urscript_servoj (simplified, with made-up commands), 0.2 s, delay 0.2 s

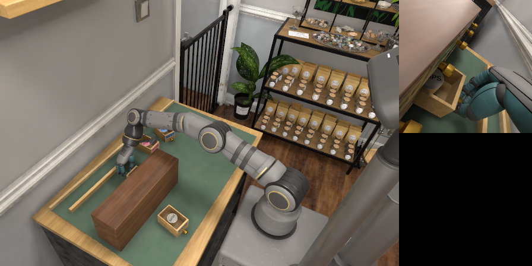R joints 12 71 19 38 19 74 -86, 606 54 66, -13 0 -99, 22 98 -3, 8, tips 13 29 104, 18 50 106, 4 47 104. Torso joints 481. Base. Camera 98 594 939, 29 -68 -68, -89 -45 7
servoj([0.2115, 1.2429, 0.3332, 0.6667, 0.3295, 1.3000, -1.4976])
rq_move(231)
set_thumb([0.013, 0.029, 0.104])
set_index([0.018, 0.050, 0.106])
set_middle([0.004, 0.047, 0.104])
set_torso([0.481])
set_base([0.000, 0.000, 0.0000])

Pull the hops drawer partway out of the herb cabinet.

rq_move(233)
set_middle([0.004, 0.048, 0.105])
